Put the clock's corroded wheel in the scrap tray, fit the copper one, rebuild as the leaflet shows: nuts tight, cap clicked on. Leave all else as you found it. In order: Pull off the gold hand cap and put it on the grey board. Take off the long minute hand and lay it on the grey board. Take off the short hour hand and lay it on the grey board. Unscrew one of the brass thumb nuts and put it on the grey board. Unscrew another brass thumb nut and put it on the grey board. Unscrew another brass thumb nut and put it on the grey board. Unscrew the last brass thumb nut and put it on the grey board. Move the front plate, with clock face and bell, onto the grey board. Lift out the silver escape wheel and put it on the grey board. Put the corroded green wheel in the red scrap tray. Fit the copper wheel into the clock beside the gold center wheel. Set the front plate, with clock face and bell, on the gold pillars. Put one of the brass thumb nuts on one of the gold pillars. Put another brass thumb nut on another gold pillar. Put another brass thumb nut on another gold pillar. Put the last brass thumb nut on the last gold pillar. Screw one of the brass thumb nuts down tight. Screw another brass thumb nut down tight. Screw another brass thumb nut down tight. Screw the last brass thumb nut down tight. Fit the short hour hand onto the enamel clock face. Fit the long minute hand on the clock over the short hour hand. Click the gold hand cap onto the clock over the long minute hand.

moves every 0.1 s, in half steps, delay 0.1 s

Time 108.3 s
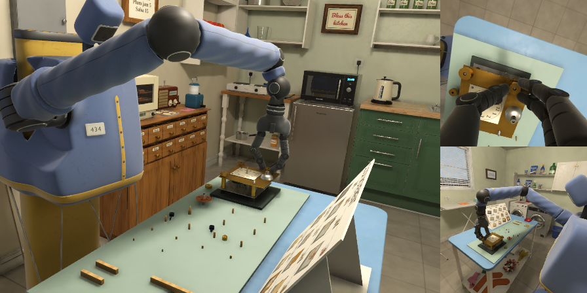C515 R550587538500600501598500480014t500481677i515517678m485517678e472486462

R498498501500416500500t500510496m500495498
R500500500500406500500e486468516
R502500499502402499500t500508497
R501500502502400499500e487466520
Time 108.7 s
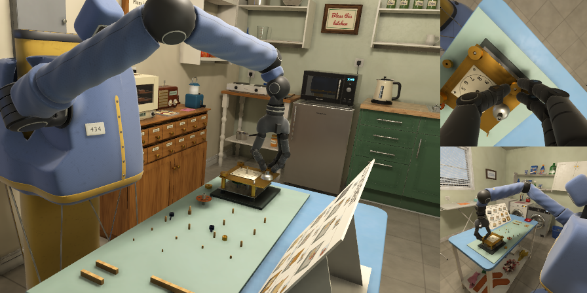C515 R550587537500600500591500541011t500483676i515516678m485517678e468477466

R501500502500400500500
R501500502500404500500
R501500502500410500500
R502500503500412500500
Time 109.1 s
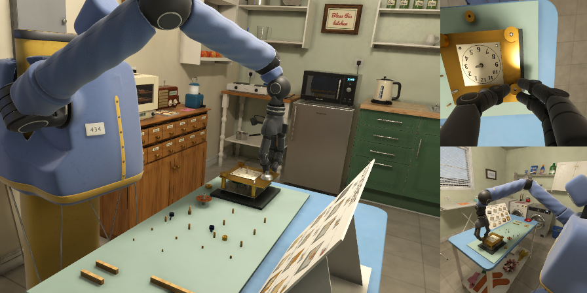C515 R550587537500600500549500587012t500483676i515516678m485517678e466471469

R500500504500406500500
R500500504503398501500
R500500504503396501500
R499500506500394500500e486466537
